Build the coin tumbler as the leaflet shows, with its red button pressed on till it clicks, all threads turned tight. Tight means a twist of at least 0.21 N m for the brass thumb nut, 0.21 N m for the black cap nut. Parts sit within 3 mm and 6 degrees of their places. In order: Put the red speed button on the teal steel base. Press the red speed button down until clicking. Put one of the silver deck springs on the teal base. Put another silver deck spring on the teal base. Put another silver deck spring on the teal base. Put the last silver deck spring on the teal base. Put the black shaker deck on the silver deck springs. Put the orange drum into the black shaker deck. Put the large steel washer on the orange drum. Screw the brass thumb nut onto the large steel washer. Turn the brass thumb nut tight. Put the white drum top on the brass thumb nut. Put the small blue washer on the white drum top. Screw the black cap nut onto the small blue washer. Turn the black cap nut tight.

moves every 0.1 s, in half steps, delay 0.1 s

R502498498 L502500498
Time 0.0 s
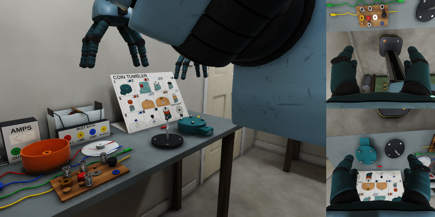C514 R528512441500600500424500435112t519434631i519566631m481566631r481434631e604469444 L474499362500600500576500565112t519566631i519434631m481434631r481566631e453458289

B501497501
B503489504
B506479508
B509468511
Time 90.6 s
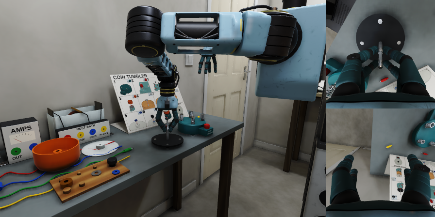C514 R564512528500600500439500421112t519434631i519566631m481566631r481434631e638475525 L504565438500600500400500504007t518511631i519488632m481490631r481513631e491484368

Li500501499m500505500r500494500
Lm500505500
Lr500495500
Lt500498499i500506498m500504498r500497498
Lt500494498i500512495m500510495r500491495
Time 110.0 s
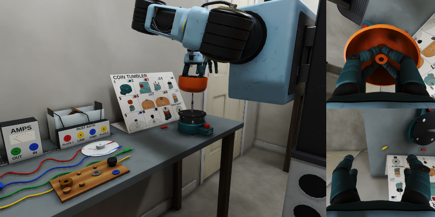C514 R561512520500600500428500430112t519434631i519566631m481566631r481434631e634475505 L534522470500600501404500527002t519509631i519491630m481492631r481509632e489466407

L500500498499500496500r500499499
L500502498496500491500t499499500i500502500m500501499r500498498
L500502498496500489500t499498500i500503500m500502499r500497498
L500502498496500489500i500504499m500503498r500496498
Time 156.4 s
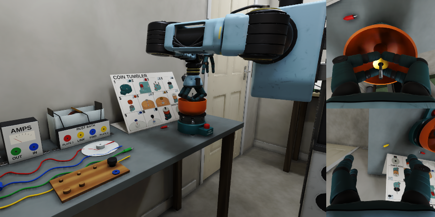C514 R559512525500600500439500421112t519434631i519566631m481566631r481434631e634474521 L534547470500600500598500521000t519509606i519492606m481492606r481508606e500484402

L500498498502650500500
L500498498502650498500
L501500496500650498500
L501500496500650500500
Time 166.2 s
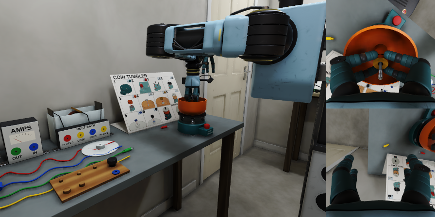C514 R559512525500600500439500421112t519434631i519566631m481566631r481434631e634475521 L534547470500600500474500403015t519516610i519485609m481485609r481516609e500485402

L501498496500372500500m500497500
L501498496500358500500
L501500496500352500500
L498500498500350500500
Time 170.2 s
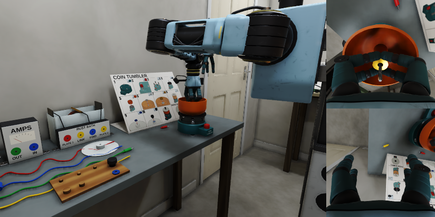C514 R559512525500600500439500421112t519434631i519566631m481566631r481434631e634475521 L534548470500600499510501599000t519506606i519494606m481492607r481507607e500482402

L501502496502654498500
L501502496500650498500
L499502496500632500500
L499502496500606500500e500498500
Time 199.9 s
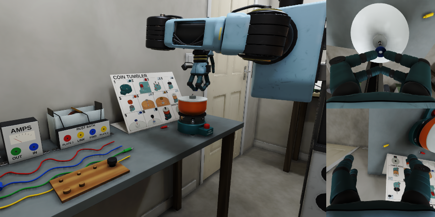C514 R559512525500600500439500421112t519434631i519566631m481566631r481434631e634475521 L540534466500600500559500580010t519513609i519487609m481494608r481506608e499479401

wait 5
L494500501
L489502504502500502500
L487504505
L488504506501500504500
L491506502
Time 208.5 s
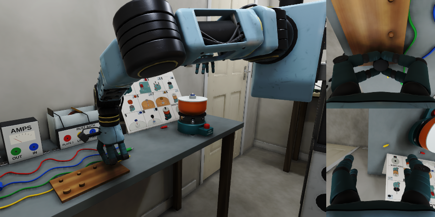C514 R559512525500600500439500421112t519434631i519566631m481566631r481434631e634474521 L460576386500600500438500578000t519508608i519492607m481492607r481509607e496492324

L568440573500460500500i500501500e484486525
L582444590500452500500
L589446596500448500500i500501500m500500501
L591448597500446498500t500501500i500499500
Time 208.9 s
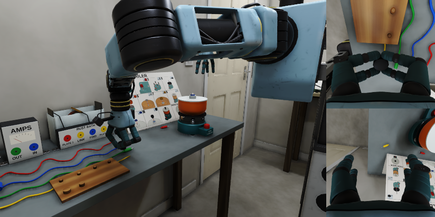C514 R559512525500600500439500421112t519434631i519566631m481566631r481434631e634474521 L471566398500600500422500563001t519509608i519492608m481492608r481509608e494490329

L590448598500446498500m500499500
L590448598500446498500m500499500r500501500
L592448599500446498500e471486592
L592446599500446498500
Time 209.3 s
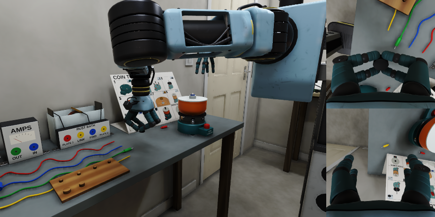C514 R559512525500600500439500421112t519434631i519566631m481566631r481434631e634475521 L485558414500600500407500537002t519510608i519491608m481491608r481509608e489489341

L593448597500446498500
L591448597500446500500
L591448597500446500500i500501500r500499500
L590448598502446500500t500499500m500501500
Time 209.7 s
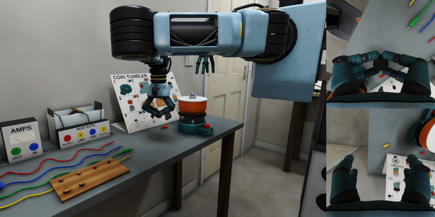C514 R559512525500600500439500421112t519434631i519566631m481566631r481434631e634475521 L499549430500600499400500507003t519510608i519491608m481491608r481510608e486486358

L592448599502446498500
L591448597502444498500
L591448597502444498500e530474620
L591448597502446498500e539468616
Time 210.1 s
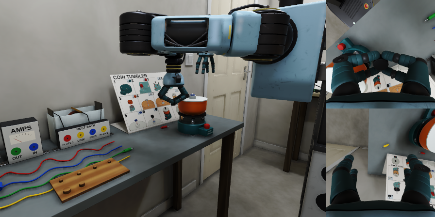C514 R559512525500600500439500421112t519434631i519566631m481566631r481434631e634475521 L514541447500600500403499477002t519509609i519491608m481491608r481510608e488483378

L591448597502448498500m500499500e548470613
L587450594500448498500i500499500r500501500
L576462581500454498500t500501500
L558482560502464500500
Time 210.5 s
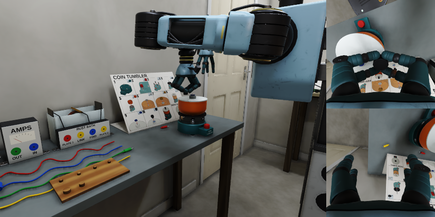C514 R559512525500600500439500421112t519434631i519566631m481566631r481434631e634474521 L528533463500600499414500449002t519509609i519491609m481491608r481510608e496478396

L537498537502478500500
L519504517502488500500i500501500
Lt500499499i500502499m500502499r500498499
Lt500498499
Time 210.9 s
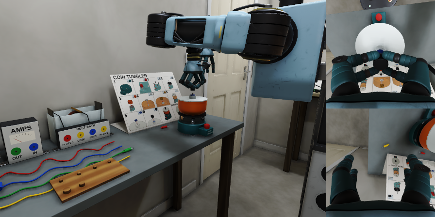C514 R559512525500600500439500421112t519434631i519566631m481566631r481434631e634474521 L534532470500600499421499438003t519510609i519490608m481490609r481510608e500477402

hold
hold
hold
Lm500501500r500499500
Lt500500501i500501500
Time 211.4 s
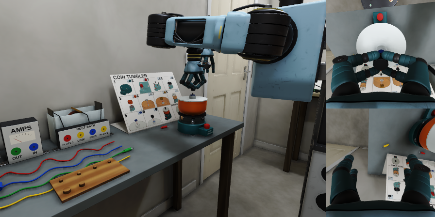C514 R559512525500600500439500421112t519434631i519566631m481566631r481434631e634474521 L534532470500600500422500438002t519509608i519491608m481491608r481510608e500477402

hold
Lm500500499r500499500
Li500500499r500500499
Li500500499m500499500
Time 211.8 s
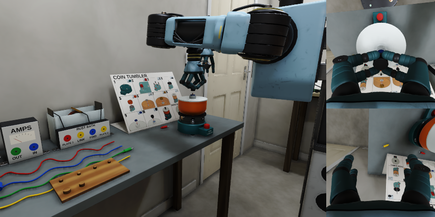C514 R559512525500600500439500421112t519434631i519566631m481566631r481434631e634474521 L534532470500600500422500438003t519510609i519491609m481491609r481510609e500478402

Lr500500499
L499498496
hold
Li500501500r500500501
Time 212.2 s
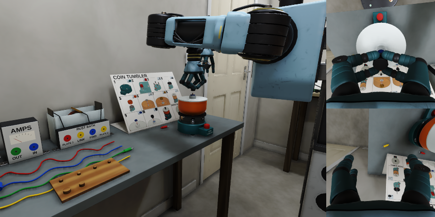C514 R559512525500600500439500421112t519434631i519566631m481566631r481434631e634474521 L534532470500600500422500438003t519509609i519490608m481490608r481510608e500477401

L499500496
hold
hold
hold
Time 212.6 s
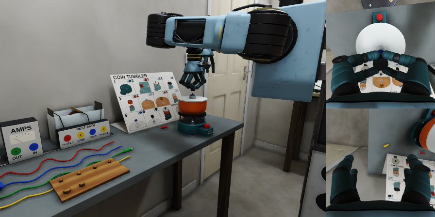C514 R559512525500600500439500421112t519434631i519566631m481566631r481434631e634474521 L534532470500600500422500438003t519509609i519490609m481490609r481510609e500478401

L500502498
L500506498
L500514498
L501520496
L501518496
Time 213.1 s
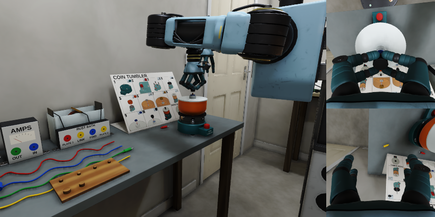C514 R559512525500600500439500421112t519434631i519566631m481566631r481434631e634474521 L534533470500600500422500438003t519509609i519490609m481490609r481510609e500478401

L500514498
hold
hold
hold
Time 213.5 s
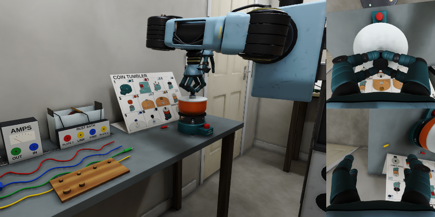C514 R559512525500600500439500421112t519434631i519566631m481566631r481434631e634474521 L534536470500600500422500438003t519509609i519490609m481490609r481510609e500479402

L501500496502546500500
L499502496502592500500
L499502496500630500500
L501502496500644500500
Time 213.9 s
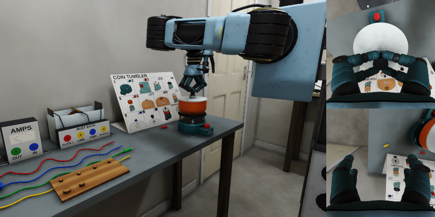C514 R559512525500600500439500421112t519434631i519566631m481566631r481434631e634474521 L534536470500600500407500463003t519509609i519490609m481490609r481510609e500480401

L501500496500648500500
L501500496500648500500
L501500496500648500500
L501502496502648500500
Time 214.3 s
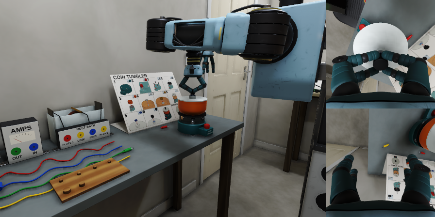C514 R559512525500600500439500421112t519434631i519566631m481566631r481434631e634474521 L534536470500600500410500543003t519509609i519490609m481490608r481510609e500481401

L501502496502650500500
L499500496502650500500
L499500496502648500500
L501500496500648500500
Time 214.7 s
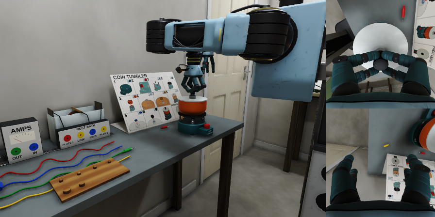C514 R559512525500600500439500421112t519434631i519566631m481566631r481434631e634474521 L534536470500600500472500596003t519509609i519490609m481490608r481510609e499482401

L501502496502648500500
L501502496502650500500
L501500496502650500500
L501500496502648500500
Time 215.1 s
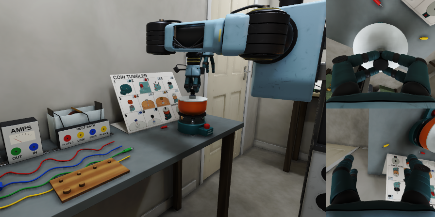C514 R559512525500600500439500421112t519434631i519566631m481566631r481434631e634474521 L534536470500600500552500585002t519509609i519491609m481490608r481511609e499483401

L501500496502648500500
L501502496502648500500
L501502496502648502500
L501500496500650502500
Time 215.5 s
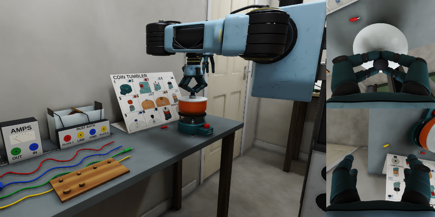C514 R559512525500600500439500421112t519434631i519566631m481566631r481434631e634474521 L534536470500600500598500519002t519509609i519490609m481490608r481511609e499483401

L501500496500650500500
L501500496500650500500
L499502496500648500500
L499502496502648500500
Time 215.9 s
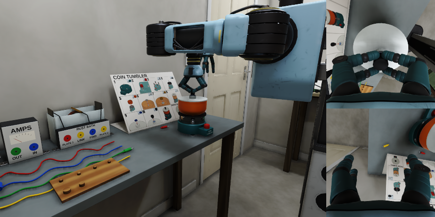C514 R559512525500600500439500421112t519434631i519566631m481566631r481434631e634474521 L534536470500600500580500439003t519509609i519490609m481490609r481511609e499484401

L499500496502648500500
L499500496502646500500
L499500496500628500500
L501500496500604500500
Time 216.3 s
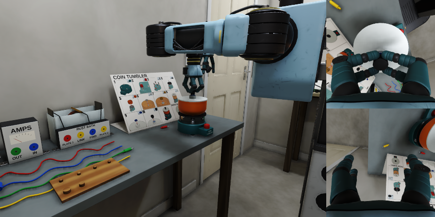C514 R559512525500600500439500421112t519434631i519566631m481566631r481434631e634474521 L534536470500600500510500400003t519509609i519490609m481490609r481510609e499484401

L500500498500566500500
hold
hold
hold
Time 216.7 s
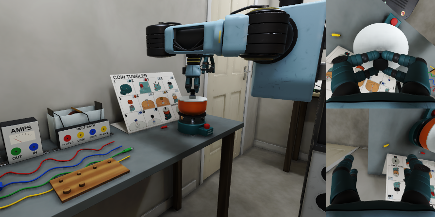C514 R559512525500600500439500421112t519434631i519566631m481566631r481434631e634474521 L534536470500600500473500404003t519509609i519490609m481490609r481510609e499484401

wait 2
Li500499500r500501499
L499498496t500504500i500496500m500497500r500504499
Lt500508500i500493500m500493500r500507500
L501496496500492500500t500509500i500492500m500492500r500507500
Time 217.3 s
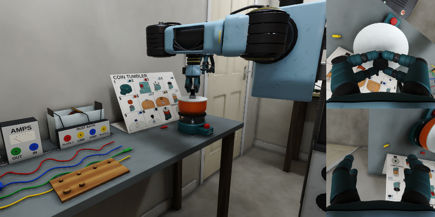C514 R559512525500600500439500421112t519434631i519566631m481566631r481434631e634474521 L534536470500600500472500404009t519512609i519487609m481488609r481513609e499484401

L500496498500454500500t500507500i500493500m500493500
L500496498500408500500t500503500i500496500r500503500
L500498498500374500500
L501498496500358500500
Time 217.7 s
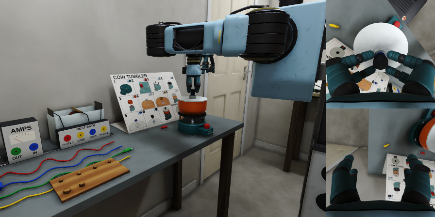C514 R559512525500600500439500421112t519434631i519566631m481566631r481434631e634474521 L534536470500600500512500401021t519519609i519481609m481481609r481518609e499484401

L501498496500352500500
L501498496500350500500
L500500498500350500500
L500500498500350500500m500501500
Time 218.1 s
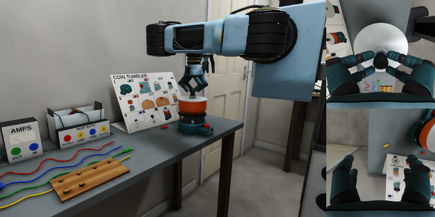C514 R559512525500600500439500421112t519434631i519566631m481566631r481434631e634474521 L534535470500600500581500442021t519519609i519481609m481481609r481519609e499483401

L501500496500350500500
L501498496500350500500
L501498496500350500500
L501500496500350500500
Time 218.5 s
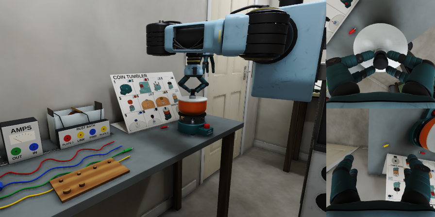C514 R559512525500600500439500421112t519434631i519566631m481566631r481434631e634474521 L534535470500600500597500522021t519519609i519481609m481482609r481519609e499483401

L500500498500350500500
L500500498500350500500
L500498498500350500500
L501498496500350500500
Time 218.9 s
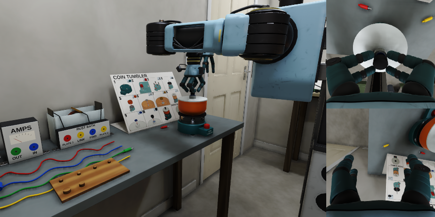C514 R559512525500600500439500421112t519434631i519566631m481566631r481434631e634474521 L534536470500600500548500588021t519519609i519481609m481482609r481519609e499483401

L499498496500350500500
L499500496500352500500
L500500498500352500500
L500498498500350500500e502486500
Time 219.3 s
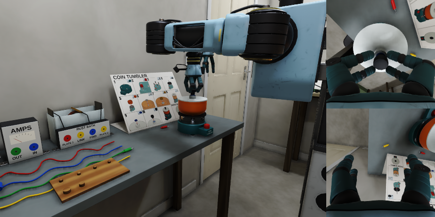C514 R559512525500600500439500421112t519434631i519566631m481566631r481434631e634474521 L534536470500600500467500594021t519519609i519481609m481482609r481519609e499482401

L500498498500350500500
L501498496500350500500
L501500496500350498500
L501498496500350498500
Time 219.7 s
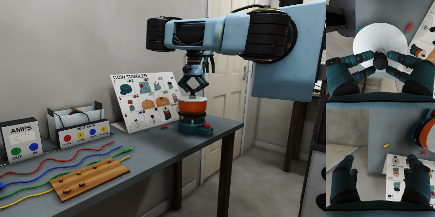C514 R559512525500600500439500421112t519434631i519566631m481566631r481434631e634475521 L534536470500600500407500538021t519519609i519481609m481482609r481519609e499480401

L500498498500350498500
L500498498498354500500
L500500498498372500500
L501500496500396500500
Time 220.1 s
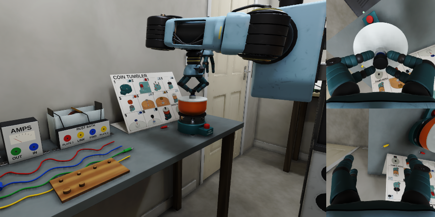C514 R559512525500600500439500421112t519434631i519566631m481566631r481434631e634475521 L534535470500600500409500458021t519519609i519481609m481482609r481519609e500479401

L501500496500432500500
hold
hold
hold
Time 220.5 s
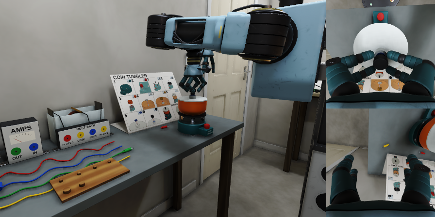C514 R559512525500600500439500421112t519434631i519566631m481566631r481434631e634475521 L534536470500600500425500434021t519519609i519481609m481482609r481519609e500478401

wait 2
L498498498t500495500i500505500m500504500r500495500
hold
Lt500495500i500505500m500504500r500495500
Lt500495500i500505500m500504500r500495500
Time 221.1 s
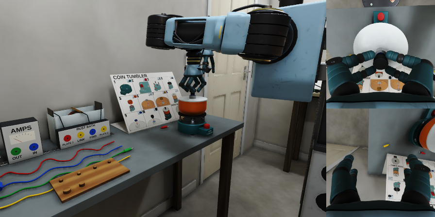C514 R559512525500600500439500421112t519434631i519566631m481566631r481434631e634475521 L534536470500600500425500434014t519515609i519485609m481485609r481515609e500478401

Li500505500m500504500r500496500
L498498498502508500500t500498499i500503499m500502499r500497499
L498500498502548500500t500496496i500508494m500507495r500492494
L498500498502592500500t500494496i500508494m500508495r500492494
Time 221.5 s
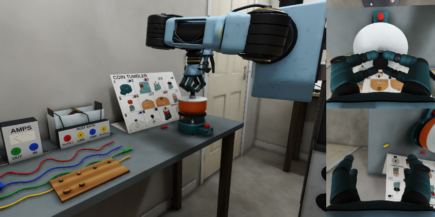C514 R559512525500600500439500421112t519434631i519566631m481566631r481434631e634475521 L534535470500600500423500436006t519511609i519488609m481488608r481511609e500478401

L500502498500626500500t500496498i500506496m500506497r500494497
L501500496500642500500i500505497r500496498
L501500496500648500500t500497499i500506497m500504498r500495498
L501500496500650500500
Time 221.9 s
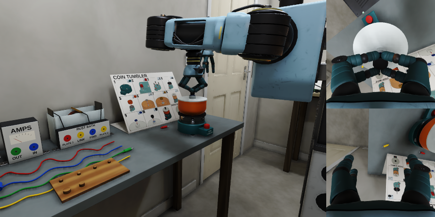C514 R559512525500600500439500421112t519434631i519566631m481566631r481434631e634474521 L534536470500600500400500498002t519508607i519491607m481491606r481508607e499480401

L501500496500650500500i500505497m500504498r500496498
L501502496502650500500t500498499i500505498m500503499
L501502496502650500500i500504498r500497498
L501502496502650500500t500499500i500503499m500501500r500498499
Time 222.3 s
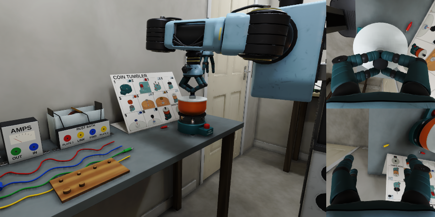C514 R559512525500600500439500421112t519434631i519566631m481566631r481434631e634474521 L534536470500600500432500573001t519508607i519491608m481492607r481508607e499481401

L501502496502650502500i500502499r500499500
L501502496502652502500t500500501i500501500m500500501
L501502496500652500500m500499501r500500501
L501502496500650500500
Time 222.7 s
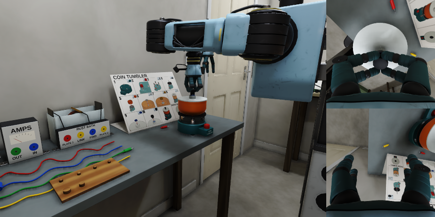C514 R559512525500600500439500421112t519434631i519566631m481566631r481434631e634475521 L534536470500600500510500600002t519509608i519491608m481491607r481508608e499482401

L500502498500650500500i500501500
L498502498502650500500i500500501m500499501
L499502496502650500500r500501500
L499502496502650500500
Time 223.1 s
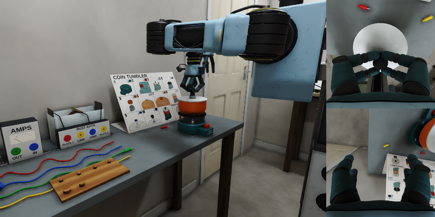C514 R559512525500600500439500421112t519434631i519566631m481566631r481434631e634475521 L534536470500600500581500559002t519509608i519490609m481491608r481509608e499483401

L498504498500650500500
L500504498500650500500
L501502496500650500500t500501500m500499501
L501502496500652500500r500500501
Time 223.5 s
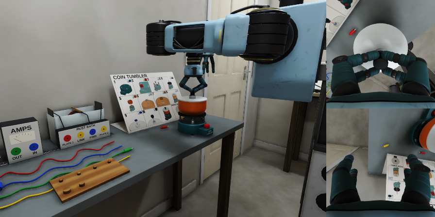C514 R559512525500600500439500421112t519434631i519566631m481566631r481434631e634475521 L534536470500600500598500479002t519509608i519490609m481491608r481510608e499483401

L498502498500652500500
L500502498500650500500
L501502496502650500500t500499500i500501499r500499500
L501502496502646500500m500501500r500498499
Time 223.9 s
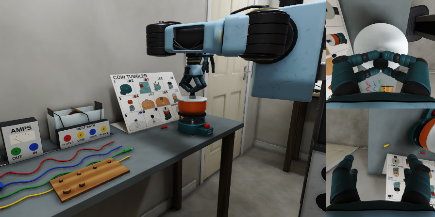C514 R559512525500600500439500421112t519434631i519566631m481566631r481434631e634475521 L534536470500600500549500413003t519509608i519490609m481490608r481510609e499484401

L501502496502630500500
L500502498500604500500
L500502498500568500500m500500501r500499500
hold
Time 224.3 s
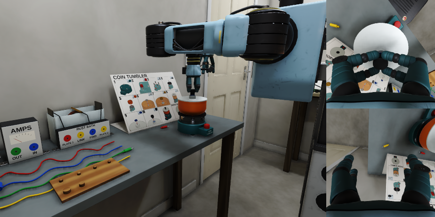C514 R559512525500600500439500421112t519434631i519566631m481566631r481434631e634475521 L534536470500600500481500402002t519509608i519490609m481491608r481509608e499484401

Lt500500501
Lm500499500r500500501
Lt500501501i500500499
hold
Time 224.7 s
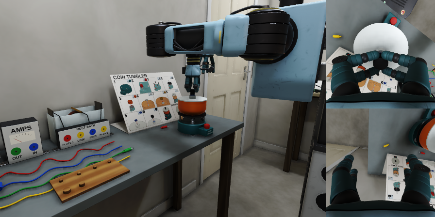C514 R559512525500600500439500421112t519434631i519566631m481566631r481434631e634475521 L534536470500600500471500404003t519509609i519490608m481490608r481510609e499484401

Li500499500r500501500
Lt500504500i500496500m500496501r500504500
L500500498t500508500i500493501m500493501r500507500
L500498498t500509501i500492501m500492501r500508501
L501496496500474500500
L501496496500430500500t500503500i500497500r500504500
